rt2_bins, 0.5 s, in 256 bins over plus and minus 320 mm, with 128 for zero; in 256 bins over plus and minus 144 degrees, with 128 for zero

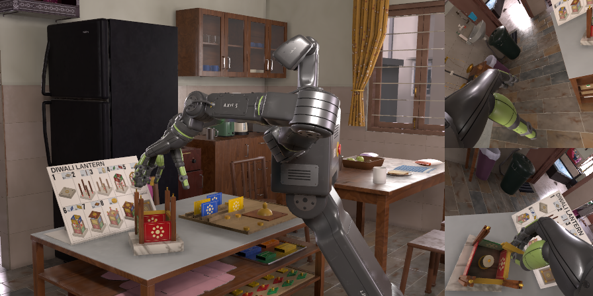R 563 -41 239, 1 0 -100, 94 33 1, 8, tips 15 34 124, 24 56 126, 7 57 125, -10 42 56, -22 42 51. L 314 400 325, 1 0 -100, -100 0 -1, 96, tips 15 12 123, 21 -106 124, 4 -106 125, -13 -107 122, -28 -104 102. Base. Camera -218 1554 574, 31 -94 -12, -95 -31 1

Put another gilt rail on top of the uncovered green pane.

0 138 145 121 128 128 138 255 128 128 128 128 128 128 128 128 128 128 128 128 128 128 128 128 128 128 128 128 128 0 128 128 128 128 128 128 128 128 128 128 128 128 128 128 128 128 128 128
